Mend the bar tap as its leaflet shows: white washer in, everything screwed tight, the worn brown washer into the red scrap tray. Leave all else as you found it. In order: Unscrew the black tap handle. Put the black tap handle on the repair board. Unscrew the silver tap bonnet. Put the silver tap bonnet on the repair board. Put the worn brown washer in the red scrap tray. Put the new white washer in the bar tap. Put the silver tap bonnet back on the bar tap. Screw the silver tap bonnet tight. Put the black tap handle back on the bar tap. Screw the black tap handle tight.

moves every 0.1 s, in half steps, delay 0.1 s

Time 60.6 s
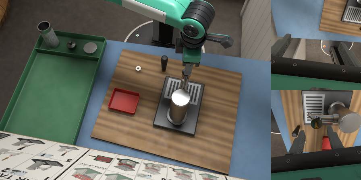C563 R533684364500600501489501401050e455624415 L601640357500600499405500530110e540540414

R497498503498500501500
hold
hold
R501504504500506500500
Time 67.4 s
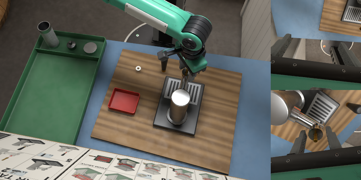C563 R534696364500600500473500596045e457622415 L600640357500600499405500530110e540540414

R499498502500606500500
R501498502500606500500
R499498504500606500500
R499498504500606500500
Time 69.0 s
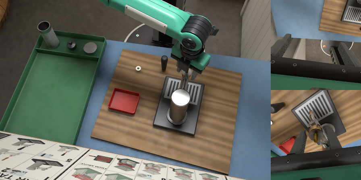C563 R534696364500600500579500439045e457626416 L600640357500600499405500530110e540540414

R499498502500500500460
R499496502500500500461
hold
R497496503500474500500
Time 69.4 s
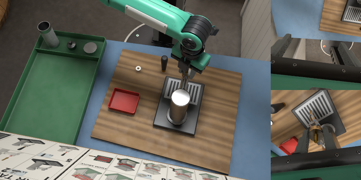C563 R534696364500600500579500439031e457626416 L600640357500600499405500530110e540540414

R497496503500430500500
R497496503500398500500
R499496502500386500500
R499496502500384500500
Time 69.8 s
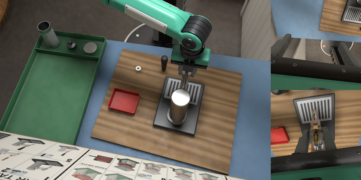C563 R534696365500600500600500498031e457625415 L600640357500600499405500530110e540540414

R499496502500384500500
R499496502498384501500
R499496502498384501500
R499496502498386501500
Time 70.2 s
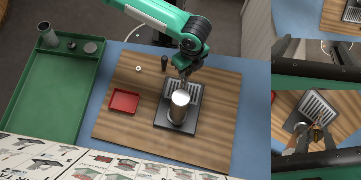C563 R534696364500600500569500573031e457624415 L600640357500600499405500530110e540540414

R499496502498386501500
R499496502498384501500
R499496504498384501500
R499496504498384501500
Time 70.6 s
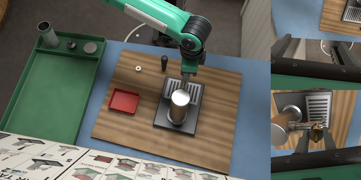C563 R534696364500600501492499600031e457622415 L600640357500600499405500530110e540540414

R499496504498384501500
R499496504498384501500
R499496504498384501500
R499496504498384499500
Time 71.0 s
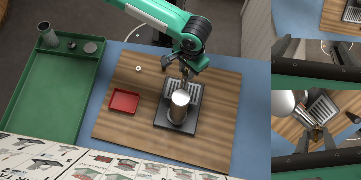C563 R534696364499600500421499561031e457621415 L600640357500600499405500530110e540540414

R499496504499384498500
R499496504500384500500
R499496504500384500500
R499496504500384500500
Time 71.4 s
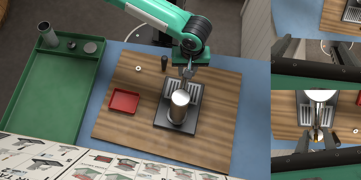C563 R534695364500600500402500482031e457621415 L600640357500600499405500530110e540540414

R499496504500384500500
R497496505500410500500
R497496505500454500500
hold
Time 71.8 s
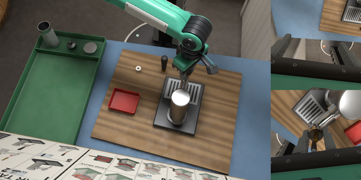C563 R534695364500600500430500428031e457620414 L600640357500600499405500530110e540540414

hold
hold
R497496505500500500514
hold
hold
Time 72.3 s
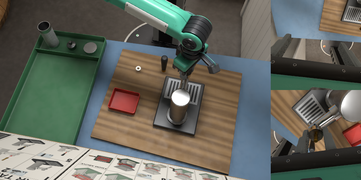C563 R534695364500600500431500428045e457620414 L600640357500600499405500530110e540540414

hold
R501500502500526500500
R501500502500570500500
R499498502500602500500
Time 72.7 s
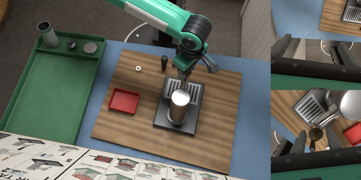C563 R534695364500600500422500437045e457620415 L600640357500600499405500530110e540540414

R497498503500614500500
R497498503500616500500
R499498502499616498500
R499496502499616498500
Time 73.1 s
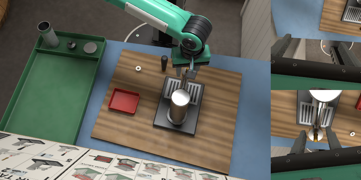C563 R534695364500600500401500514045e457621415 L600640357500600499405500530110e540540414

R499498504500616500500
R499498504500616500500
R499498502500614500500e504512501
R499496502500614500500
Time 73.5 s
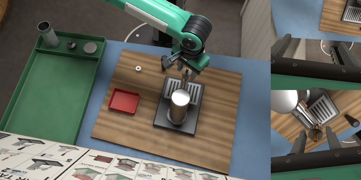C563 R534695364500600500444500583045e457622415 L600640357500600499405500530110e540540414

R499498502500616500500
R499498502499616498500
R499498502499616498500
R499498502500616500500
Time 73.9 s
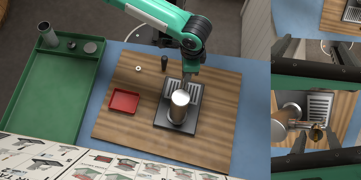C563 R534695364500600500524500597045e457623415 L600640357500600499405500530110e540540414

R499498504500614500500
R499498504500614500500
R497498503500616500500
R499498502500616500500
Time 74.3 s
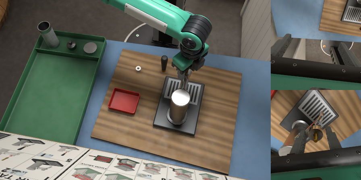C563 R534695364500600500588500547045e457624415 L600640357500600499405500530110e540540414

R499498502500616500500
R499498502500614500500
R499496502500614500500
R499496502500590500500
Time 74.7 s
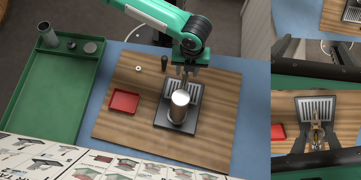C563 R534695364500600500594500467045e457625415 L600640357500600499405500530110e540540414

R499498502500546500500
R499500502500514500500
R499498504
R499498504500500500460
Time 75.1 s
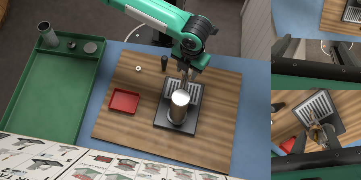C563 R534695364500600500579500439045e457625415 L600640357500600499405500530110e540540414

R497498503500498500460
R497498503500498500463
hold
R497498503500476500500
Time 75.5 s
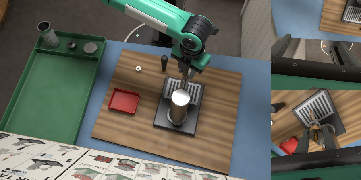C563 R534695364500600500580500440030e457625415 L601640357500600499405500530110e540540414

R499498502500432500500
R499498502500398500500
R499498502500384500500
R499498502498384501500
